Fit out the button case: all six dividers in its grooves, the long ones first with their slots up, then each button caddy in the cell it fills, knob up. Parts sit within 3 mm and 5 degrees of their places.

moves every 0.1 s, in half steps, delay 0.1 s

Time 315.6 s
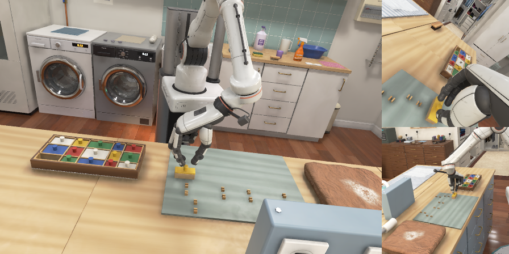C528 R513624424500600499400500501016t521548676i534586678m509585678r486557594l470555585e526498510

hold
hold
R497500501
hold
R497500503
hold
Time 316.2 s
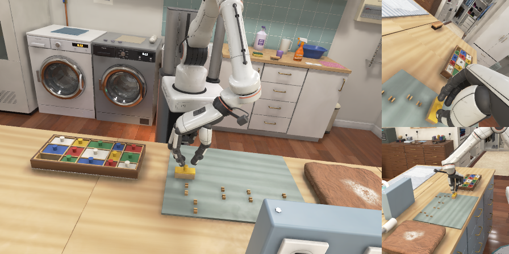C528 R513624424500600499400500501016t521548676i534586678m509585678r486557594l470555585e526498510

hold
R497504501
R496510501
R496516501
R497518501
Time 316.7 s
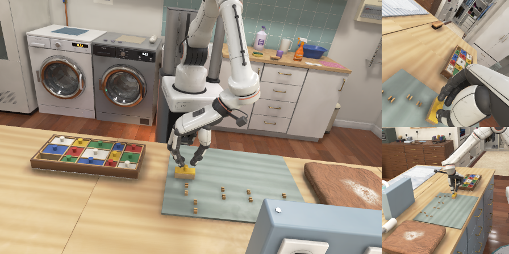C528 R512626424500600499400500501016t521548676i534586678m509585678r486557594l470555585e526499509

R499518502
R499514504
hold
R499500502
hold
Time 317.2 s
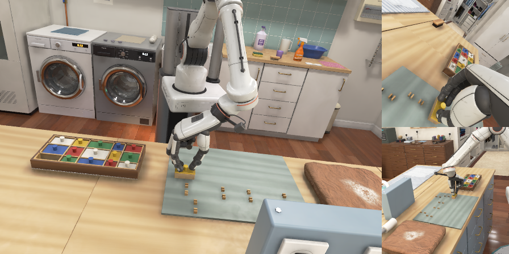C528 R512629424500600499400500501016t521548676i534586678m509585678r486557594l470555585e526500508

hold
Rt501502500i500497500m500497500
Rt501504500i500495500m500495500
Ri500494500m500495500
Rt500504500i499494500m500495500
Rt500499500i499494500m500499500
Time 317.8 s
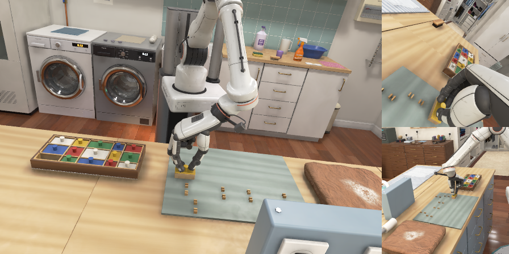C528 R512629424500600499400500501008t521551677i534580679m509580679r486557594l470555585e526500508

Ri500493499
Rt500504499i500498499m500497499l500500499
Rt501513497i499497498m499494498r500501497l500501497
Rt502516496i498497498m499493497r500500496l501500496
Ri498495498r500500496l501501496
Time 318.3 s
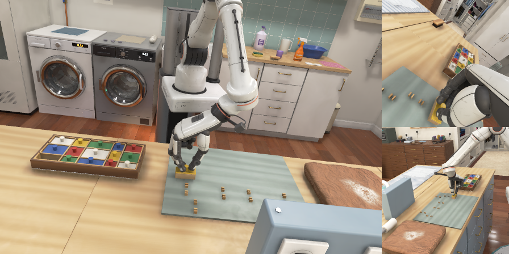C528 R512629424500600499400500501005t521552676i534578678m509579678r486557591l470556582e526500508

R497496501t501513496i498493498m500493497r500500496l501501496
R497480501t501513496r500500496l501501496
R497458503r500501496
R484438503t501514495m500492496r500501496l500501497
R466430501i499493497r500501496l500501497
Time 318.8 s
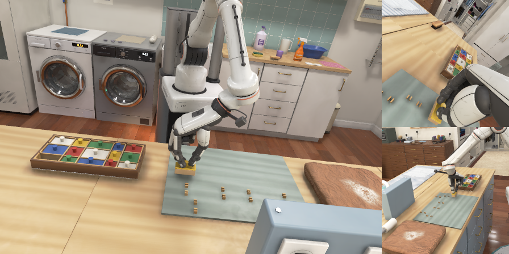C528 R510619424500600499400500501005t522552676i533578678m509579678r486557584l470558576e525497512

R434448500t501515495i499492497r500501496l500501497
R406472501t501517495m499491496l500501497
R391490502500502500500r499502498
R387496500r499502498
R389500503
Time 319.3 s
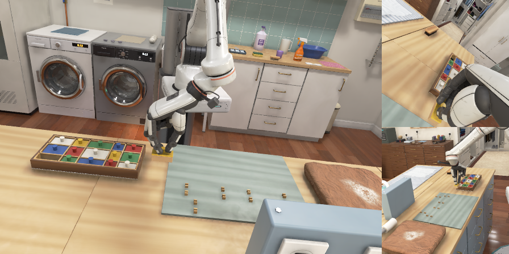C528 R483614424501600499400501501004t522553676i534577678m509579678r486559580l469559573e515493516

R389500503499502502500r500502498
R389498503
R389498501
R389498501
R389500501497502501500
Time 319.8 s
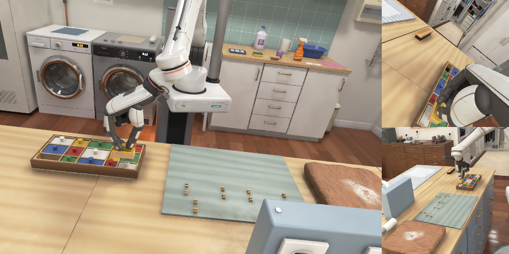C528 R456614423502600499400502502004t522553676i534577678m509579678r486561579l469559572e504495514

R389500501
R389498501
R389498501
R389498501499502504500
R394498500
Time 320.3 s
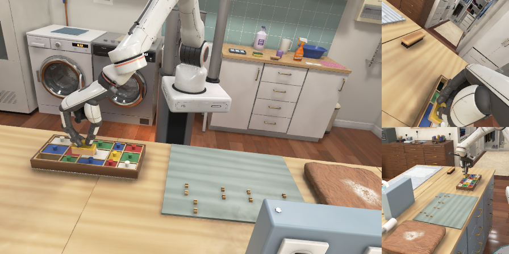C528 R422614423502600499400502503004t522553676i534577678m509579678r486561579l469559572e492499511

R398500500497502503500
R413508501
R432514501
R459522502
R483528500
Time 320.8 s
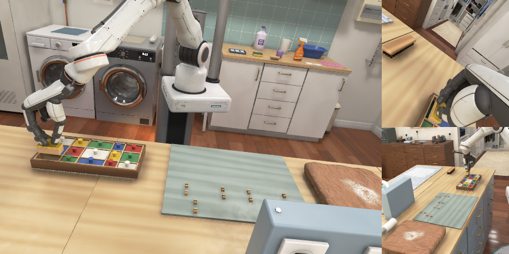C528 R404617423502600498400502504004t522553676i534577678m509579678r486561579l469559572e482506508

R498518499
R502504501499500502500
hold
hold
R502498501
hold
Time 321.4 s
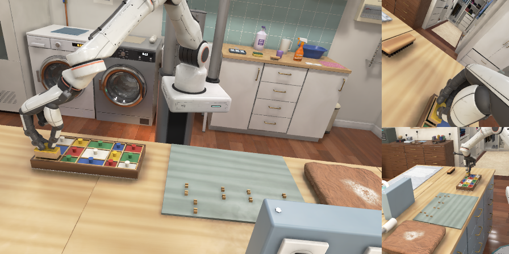C528 R403620423501600498400501504004t522553676i534577678m509579678r486561579l469559572e482507507

hold
R504496501
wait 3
R501500503
R501504504498496499500
R501506504
